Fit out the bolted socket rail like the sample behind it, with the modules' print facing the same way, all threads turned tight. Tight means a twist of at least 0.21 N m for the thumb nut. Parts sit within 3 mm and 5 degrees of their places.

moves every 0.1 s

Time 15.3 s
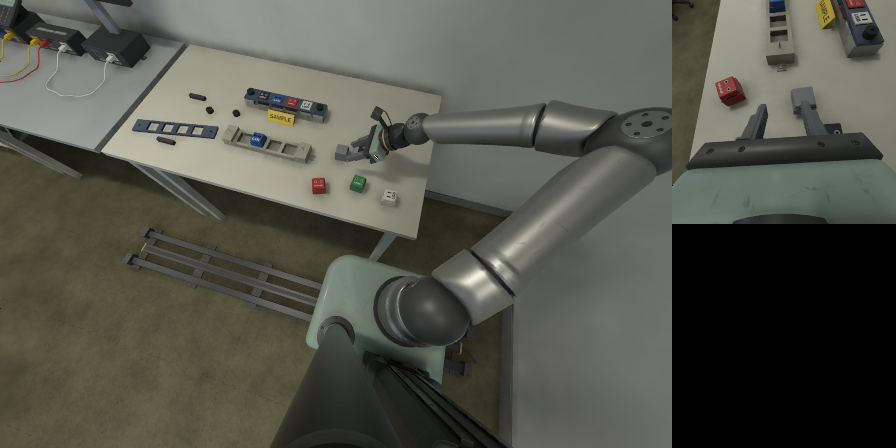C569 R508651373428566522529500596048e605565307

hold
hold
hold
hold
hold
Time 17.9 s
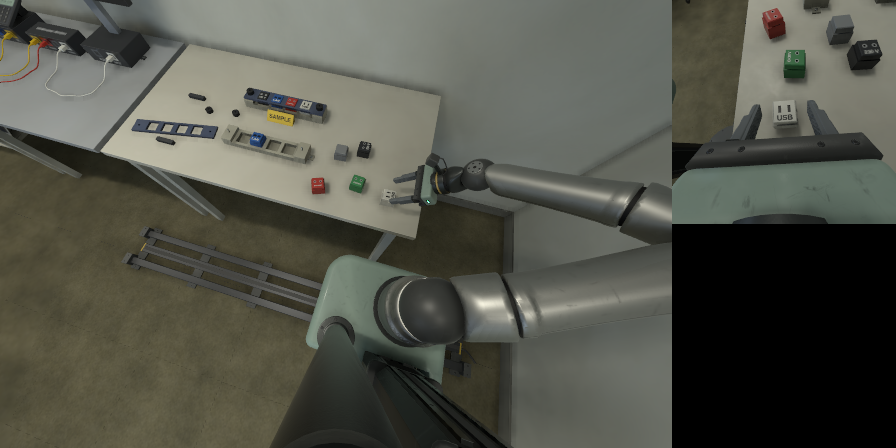C569 R541656339428567519525500597066e625565265

R495512501
R495518502
R495518501
R496515501
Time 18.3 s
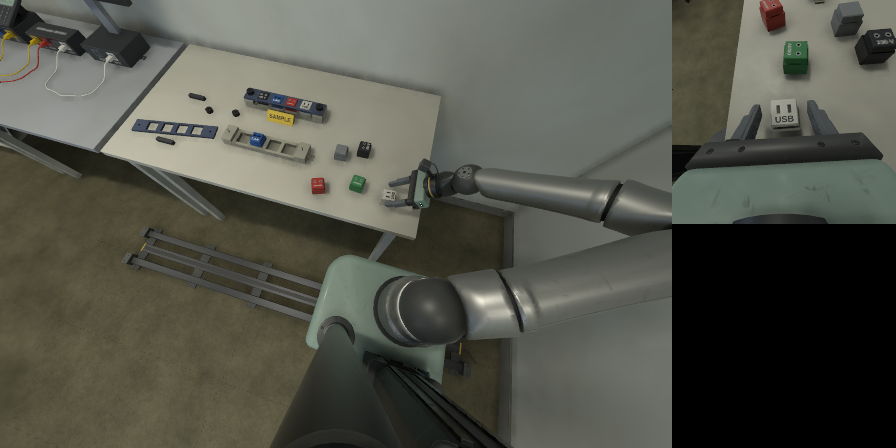C569 R539663339428567518525501597066e625569270

R498509501
R499505501
hold
hold
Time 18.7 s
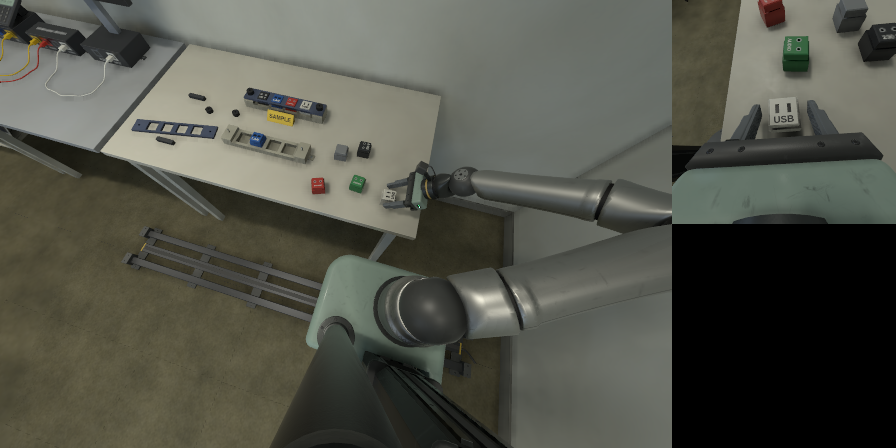C569 R539665339428567518525500597066e626571272

R500500500500500500460
R500500500500500500460
R500500500500500500460
R500500500500500500490
R500499500500500500490
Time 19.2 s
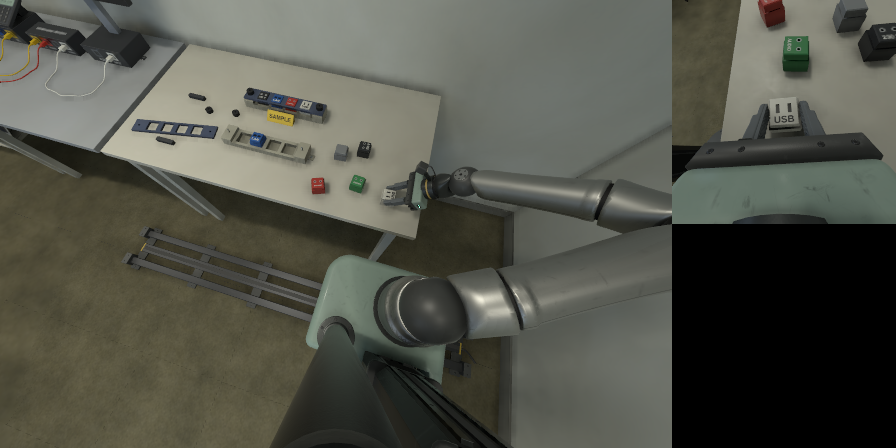C569 R539665339428567518525500597044e626571272

R500496500500500500490
R500492500
R500484499
R500477499e497489487
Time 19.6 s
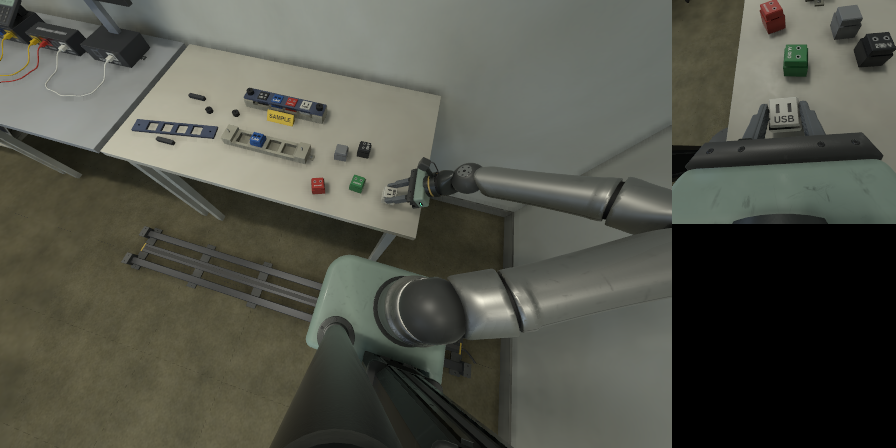C569 R539659339428567518525500597044e625568270

R500477500
R500482500
R500489500
R500494500
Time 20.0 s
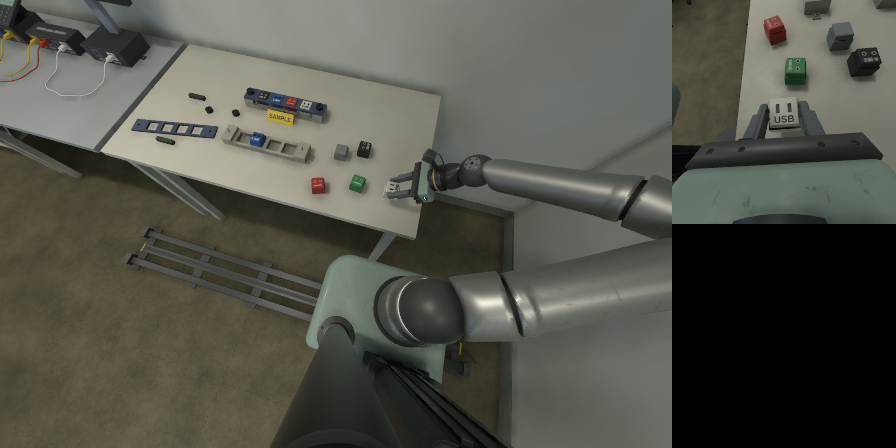C569 R539652339428567518525500597044e623563266

hold
hold
hold
R496496503500501500500
R490493506500504500500
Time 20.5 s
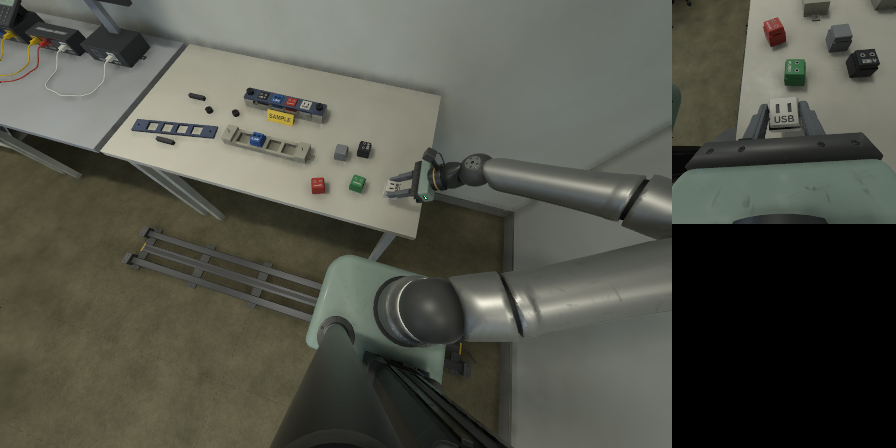C569 R538651340428567519526500597044e623562266

R479491513500511500500
R468491520500517500500
R460495525500521500500
R457498527501523500500
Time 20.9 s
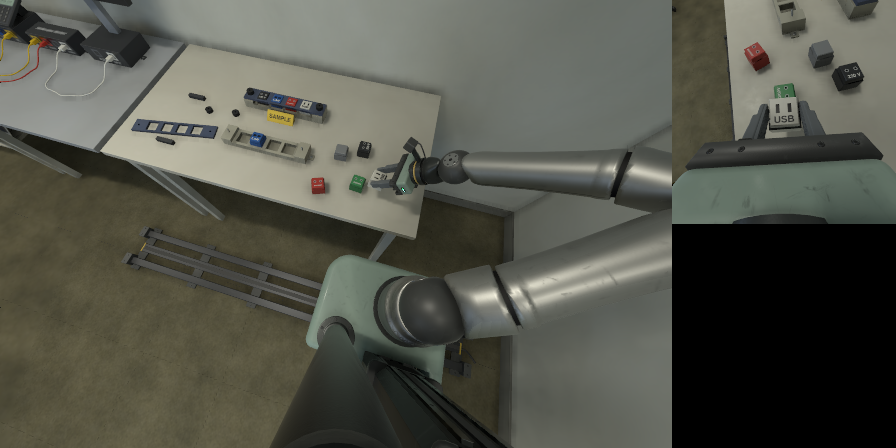C569 R525648348435568534547501588044e614553278

R456499528501524500500
R456500528501524500500
R457500528500524500500e433478550
R457500528500524500500e426482545
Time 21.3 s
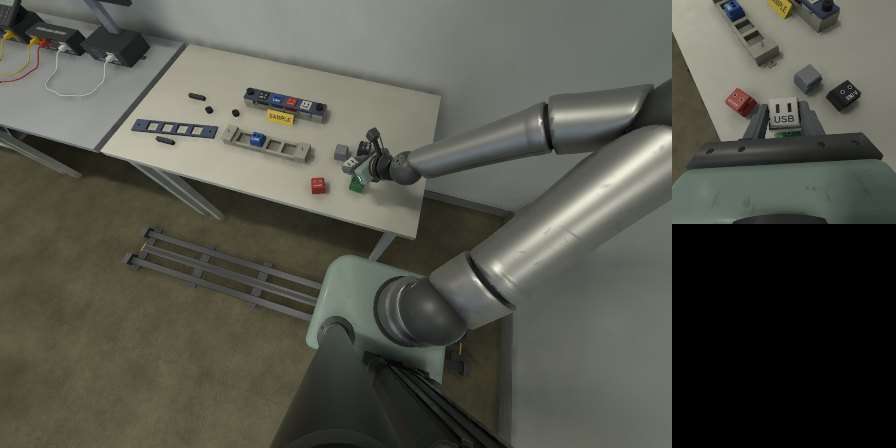C569 R505648360451567556576501566044e589542300

R456499528500525500500
R457499527500525500500
R457500526500524500500
R457500526500524500500
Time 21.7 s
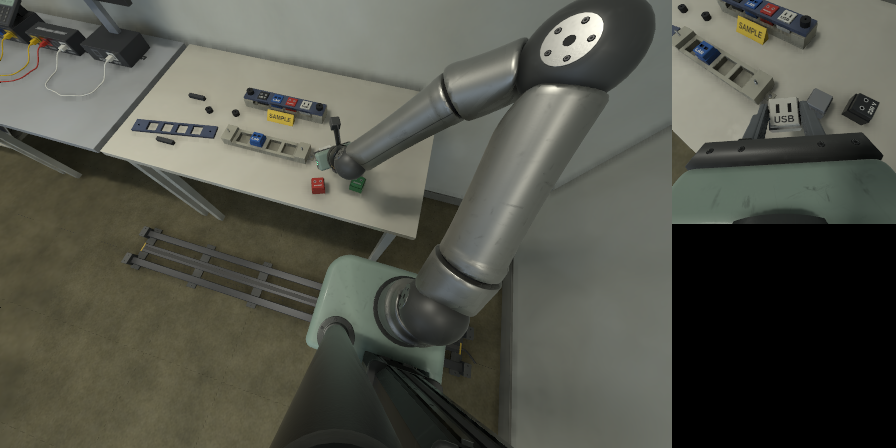C569 R486648373475567570594501533044e558540316

R457500526500524499500
R457500525501524499500
R457500524500524500500
R459501523500523500500e451532519
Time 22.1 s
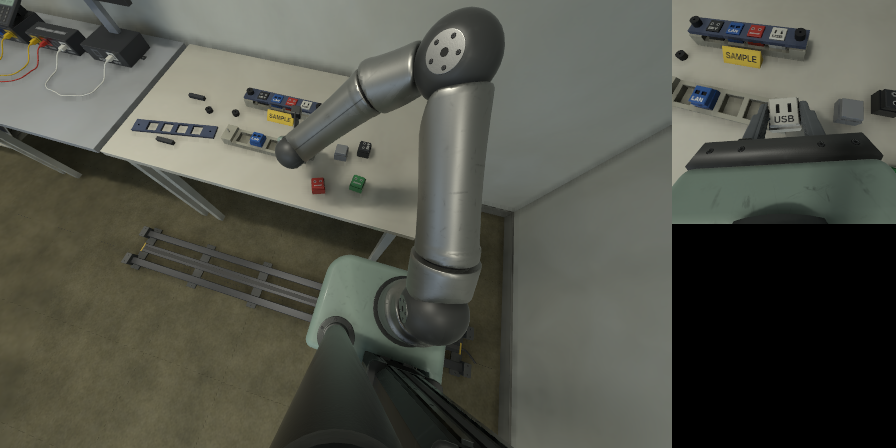C569 R467648384502567574600500497044e532549325

R464504519500520500500
R472509515500516500500
R482516510501510500500
R491522505501504500500
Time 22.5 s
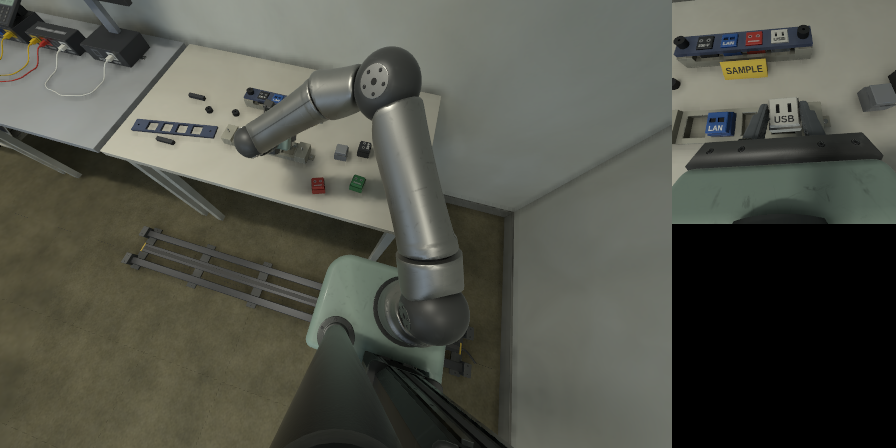C569 R455652391521567571596500472044e515562331

R497522502
R499518501
R501516500
R500514500
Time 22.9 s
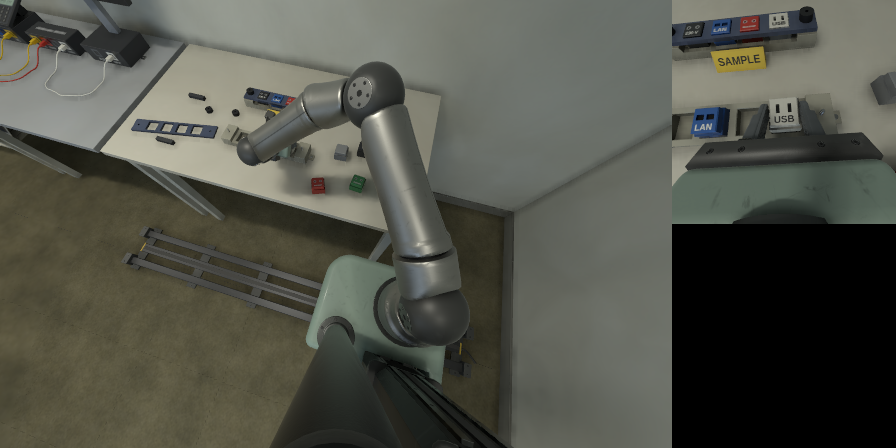C569 R454661391521567571596500471044e512568333

R500510500
R500505500
R500502499
hold
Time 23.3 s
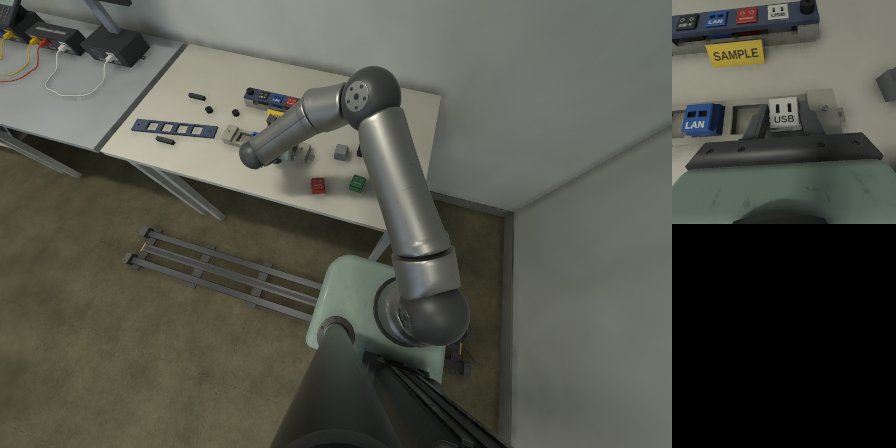C569 R454664391521567572596500472044e512569333

hold
R500501500499500500510
R500501500499500500504
hold
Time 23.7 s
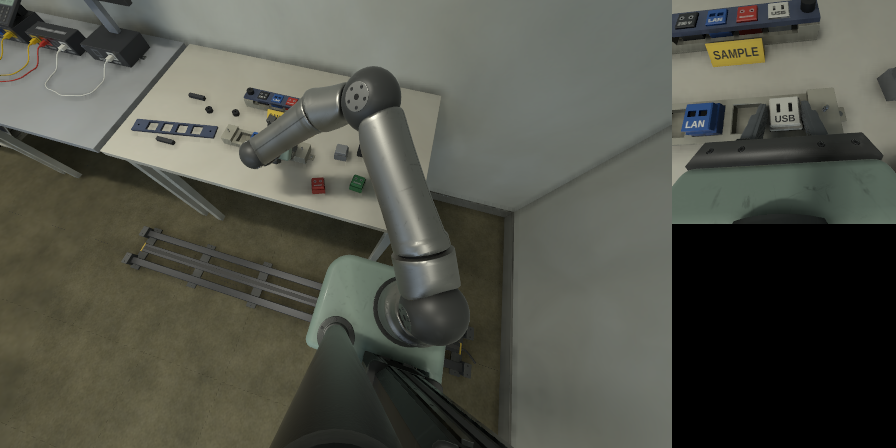C569 R454664391521567571596500472048e512570334

hold
R500499500
R500495500
R500489500
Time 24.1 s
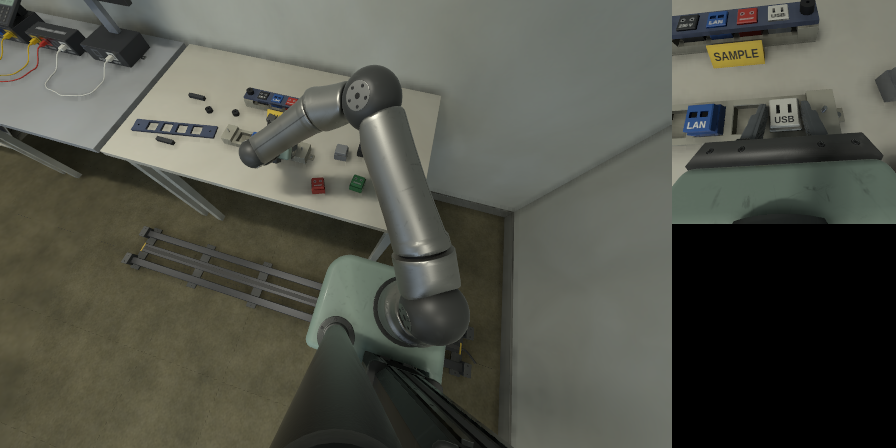C569 R454662391521567571596500472048e512569333

R501481499
R502475497
R507478489500497500500
R513485480500495500500
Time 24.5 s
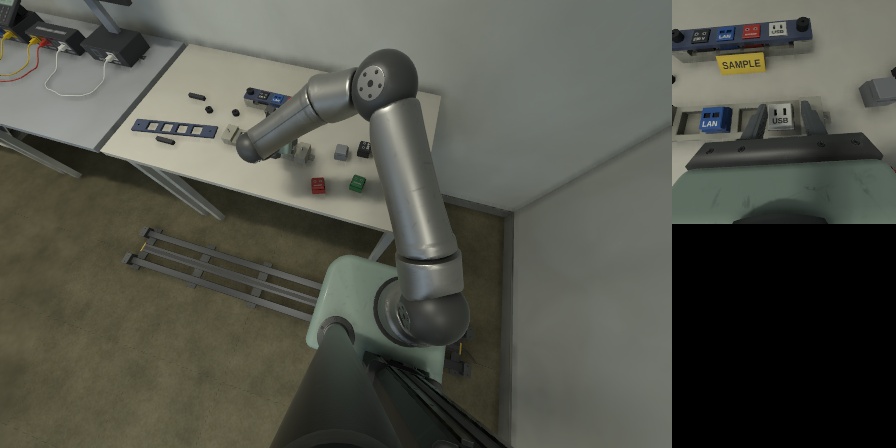C569 R456653388519567572597500475048e515561330

R520493471500493500500e522477492
R524500464500491500518e524478491
R526503461500490500500e522478489
R525503460500490500500e520479488
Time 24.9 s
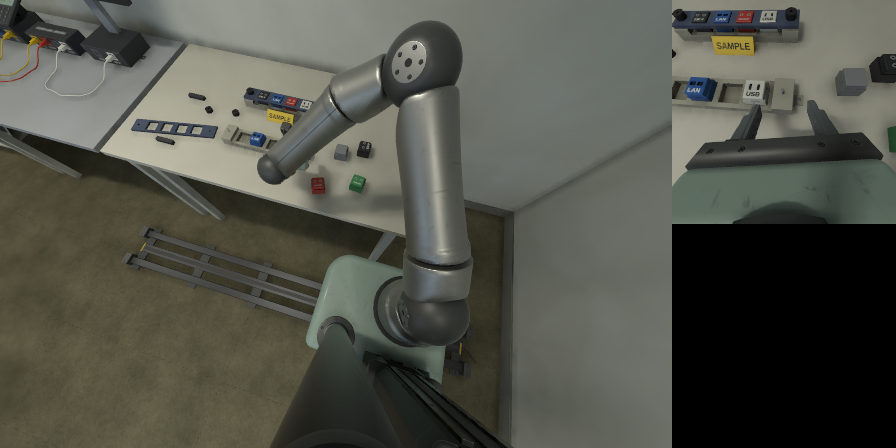C569 R467653371508567574599500488066e525551326

R525503461500490500500e518481489
R525503462500490500500e516484489
R522503466500492500500
R519503471500493500500
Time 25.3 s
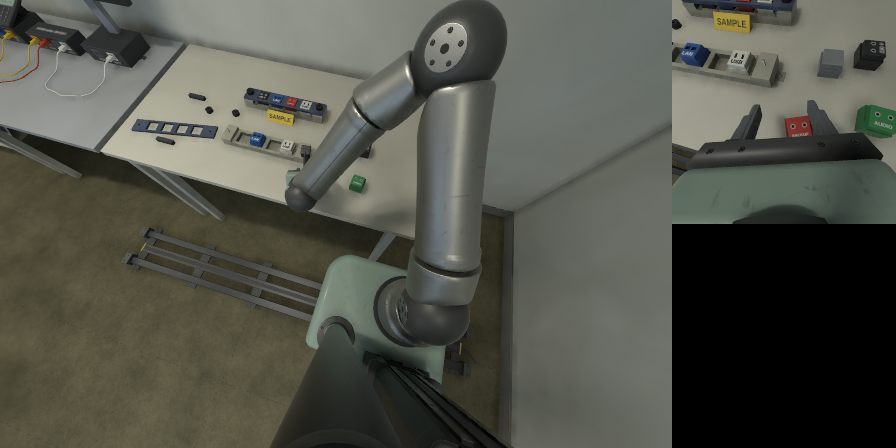C569 R477654355498567575600501503066e532544321

R514502479499495499500
R510501486499497499500
R505501492500498500500
R502501496
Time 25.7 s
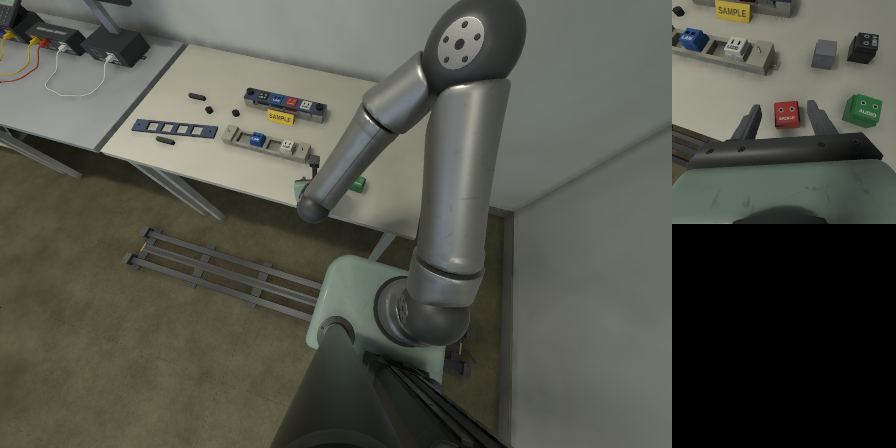C569 R481655349494567574600500507066e535541319

hold
R500500500
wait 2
R501503501
R502507503500499500500
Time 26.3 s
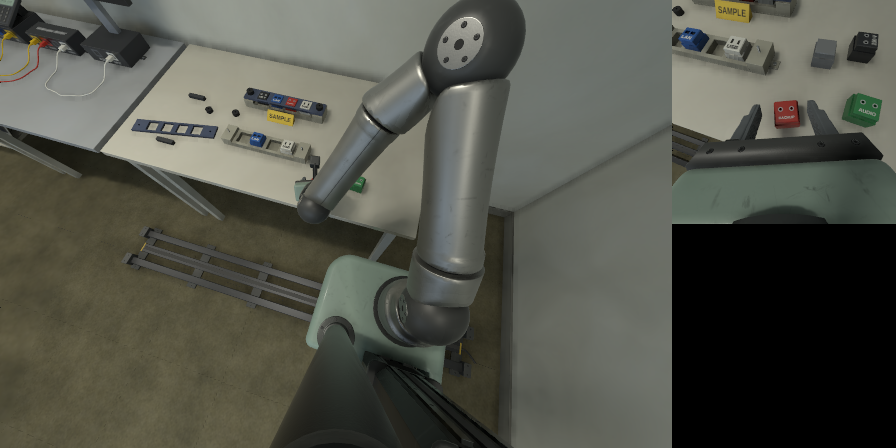C569 R481655349494567574600500507066e535542320

R502513505
R501517506
R499518505
R499515504
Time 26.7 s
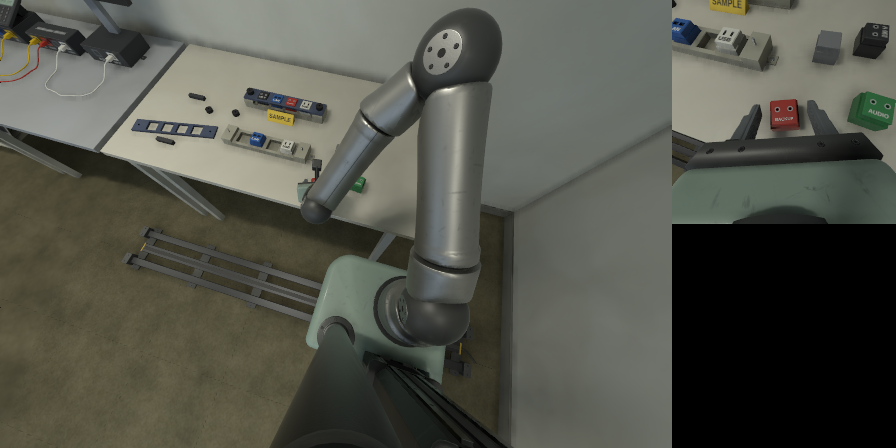C569 R482662352494567574600500508066e534548325

R500510503
R501505501
R500501500
hold
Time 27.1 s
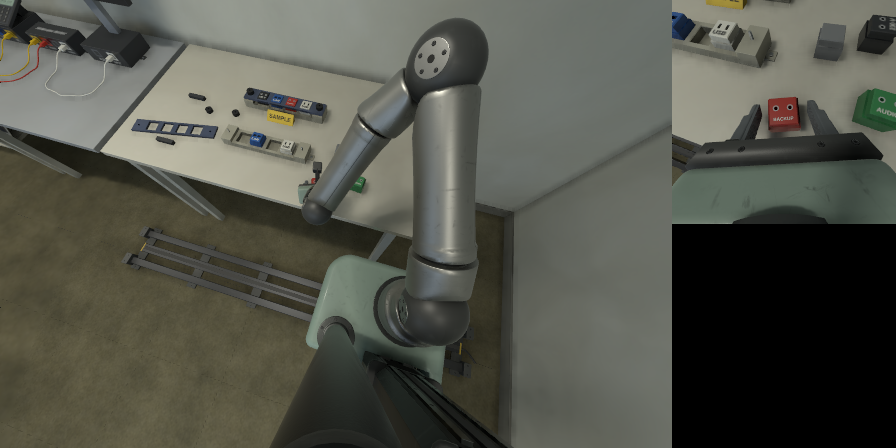C569 R482665352494567574600500508066e533551327

R500500500500500500460
R500500500500500500460
R500500500500500500460
R500500500500500500490
R500500500500500500490
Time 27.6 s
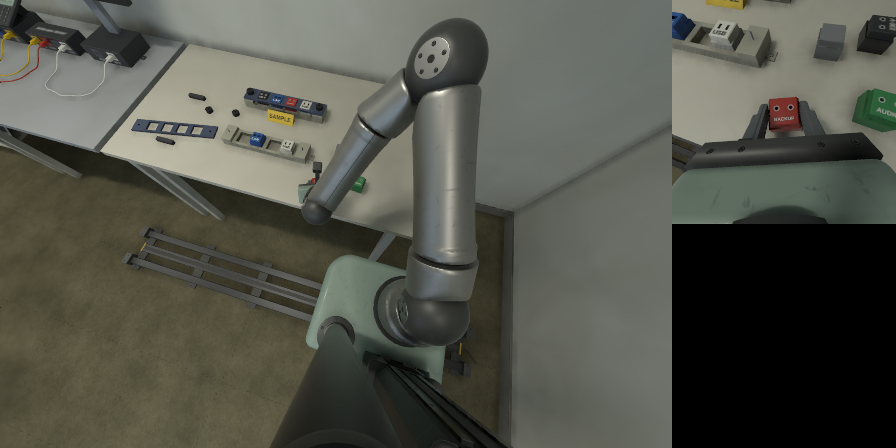C569 R482665353494567574600500508044e533551327

R500497500500500500490
R500492500
R500484500
R500477500
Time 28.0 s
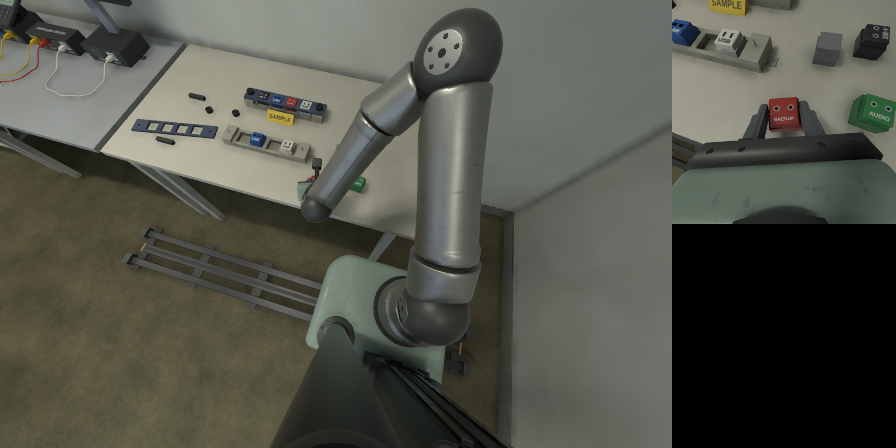C569 R482659353494567574600500508044e535547324

R500477500
R500481500
R500488500
R500494500
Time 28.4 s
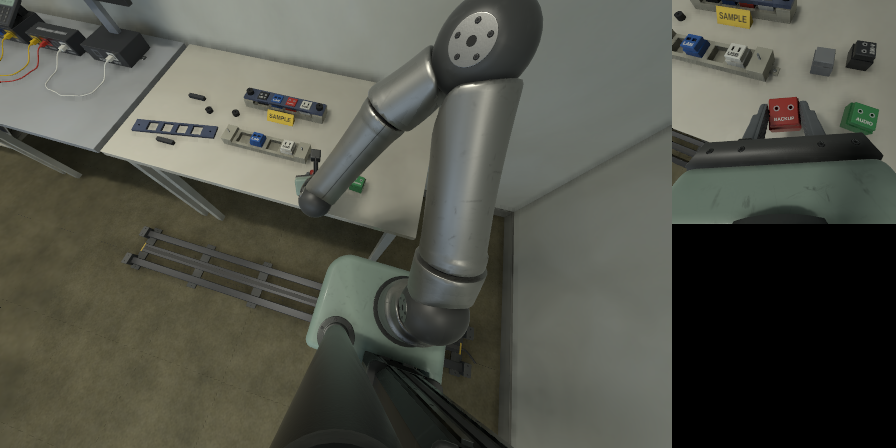C569 R482652352494567574600500508044e537539317

hold
hold
hold
R497497502500501500500
R493493506500502500500
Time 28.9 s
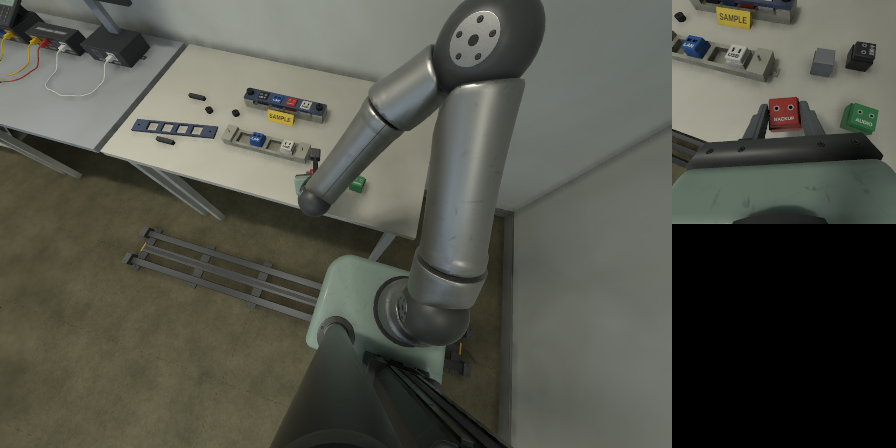C569 R481652353494567574600500508044e537539317

R485491515500504500500
R477491524500505500500
R471495531500507500500
R467498534500508500500e480521517
